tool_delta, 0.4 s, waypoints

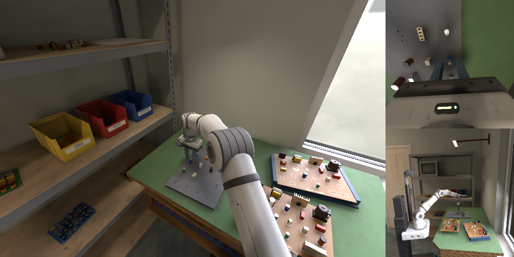R -12 600 659, 0 100 0, -87 0 49, 32. Base. Camera 659, 0 54 84, 100 0 0

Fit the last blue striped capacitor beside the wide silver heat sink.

R499500527500500500500 B500500500
